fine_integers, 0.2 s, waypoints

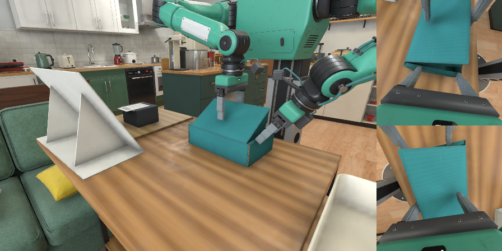R 465 102 117, -1 0 -100, 100 9 -1, 89. L 447 232 78, 6 -58 -81, -99 -12 1, 90. Base. Camera 957 504 303, -58 -74 -35, -78 62 -2
46502,10175,11655,-21190,-23128,91,8893,44723,23158,7829,19870,-17513,6265,9008,0,0,0

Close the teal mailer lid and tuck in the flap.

44447,9965,8464,-21267,-23182,-20,8810,44746,23129,6702,19967,-17868,6189,8995,29,0,3
